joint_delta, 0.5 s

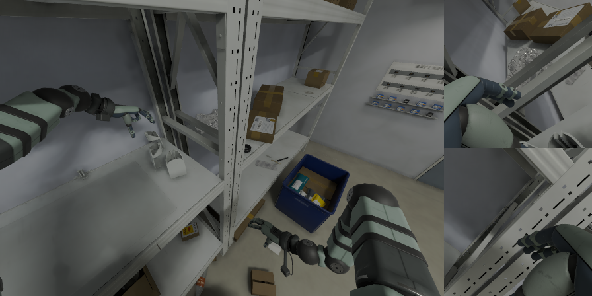R joints 91 39 -4 116 -71 18 -101, 382 -190 850, 25 35 -90, 76 51 40, 81, tips 13 -10 103, 18 89 104, 3 90 105, -11 90 102. L joints 130 31 40 53 18 -53 -61, 663 244 1245, 7 -24 -97, -79 58 -20, 80, tips 12 7 104, 20 -85 106, 5 -86 106, -8 -34 55. Torso joints 802. Base. Head -6 39. Camera 141 -9 1546, 77 -8 -63, -10 -99 0

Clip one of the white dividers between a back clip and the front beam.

L483605588622522627631499t500500500i500500500m500500500r500500500 B500500500 E500500
